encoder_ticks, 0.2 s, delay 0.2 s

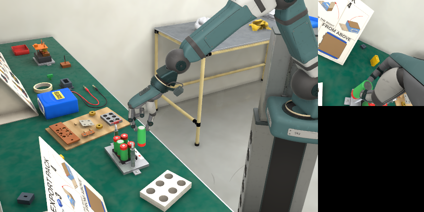R joints 69 22 107 14 9, 282 -533 195, 9 2 -100, 24 -97 0, 11, tips 15 29 124, 15 64 125, 7 45 63. Torso joints 657. Base. Camera 1190 -342 776, -87 -13 -48, -15 99 1
2837,2294,3264,2210,2147,11,15,29,124,15,64,125,7,45,63,657,0,0,2048

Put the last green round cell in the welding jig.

2939,2355,3191,2219,2140,0,16,39,121,17,53,122,7,45,63,657,0,0,2048
